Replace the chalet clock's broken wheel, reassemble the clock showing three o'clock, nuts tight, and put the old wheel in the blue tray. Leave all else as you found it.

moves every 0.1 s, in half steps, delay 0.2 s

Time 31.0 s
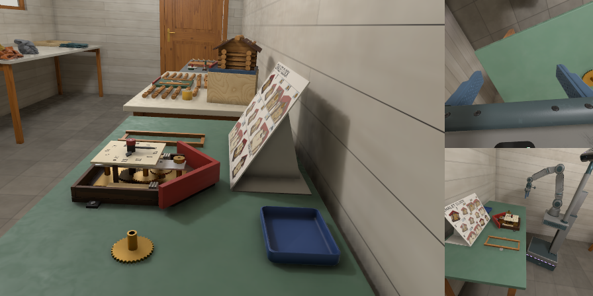C520 R413545317500600500530500595110e341445344

hold
B501500503
B504500512
B508500525
R502500501 B512500538
B515501548
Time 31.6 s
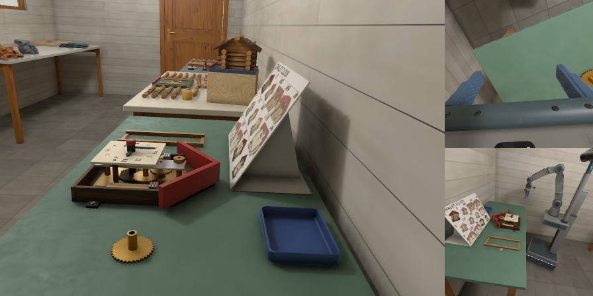C520 R415545319500600500528500596110e341445344

R502500501 B518501557
B521501565
R500500503 B524502571
B525502576
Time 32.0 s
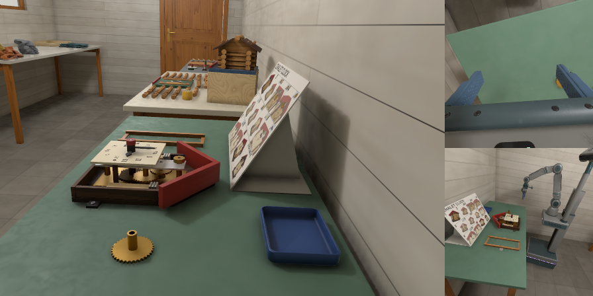C520 R424544332500600500515500599110e349445348

B525502577
B525502576
B525502576
B524502573
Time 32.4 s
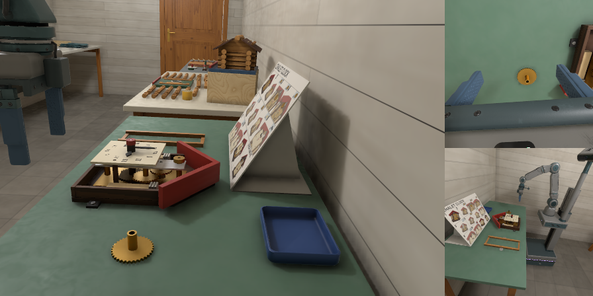C520 R438545363500600500490500600110e360445357

R500500500 B522502567
B520501559
B517501550
R501500498 B513501541
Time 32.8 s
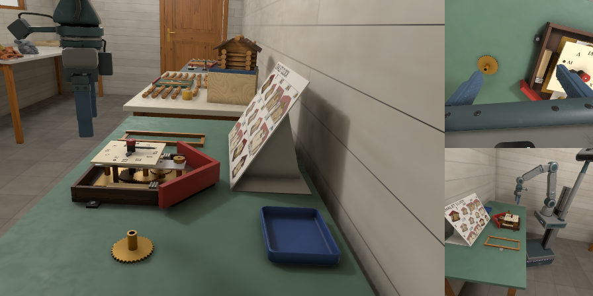C520 R444545390500600500469500595110e369445369

R500500497 B510501531
B506501518
B502500507
R500500497
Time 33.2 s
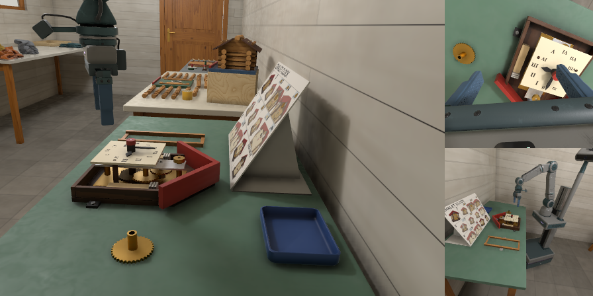C520 R445545405500600500459501591110e373445376

hold
hold
hold
R500500503500504500500
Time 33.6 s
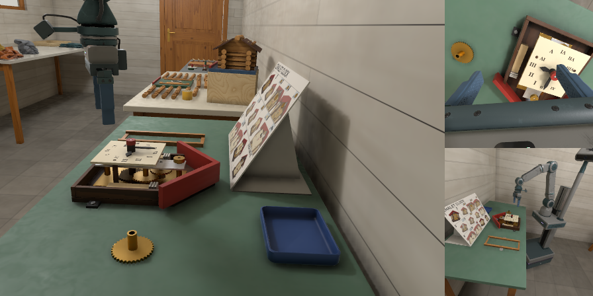C520 R445545405500600500458500591110e373445377

R503500518500520500500
R507500538500544500460
R509502553500576500460
R510506565500600500460
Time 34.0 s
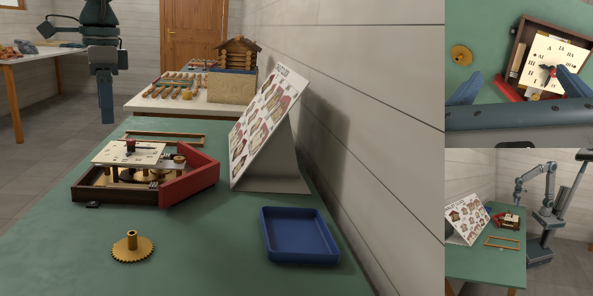C520 R445545408500600500468500595108e374445377

R510508567500610500465
R511512566500614500500
R510522562500614500500
R508532558500610500500
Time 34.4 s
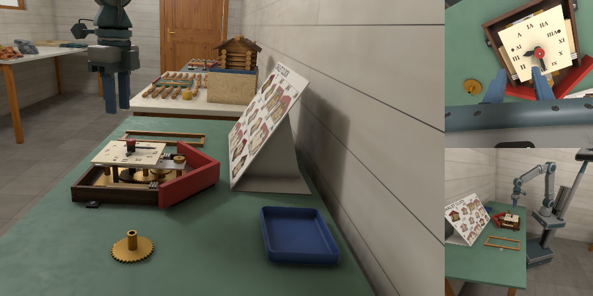C520 R448546421500600499540501591035e378447384

R507538541501584498500
R504538522501554498500
R501524508500526500500
hold
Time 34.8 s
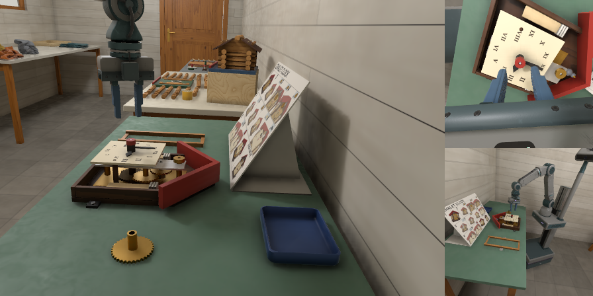C520 R449553432500600500590500544035e382451394

hold
R500498497503500500500
hold
R500500500500500500500
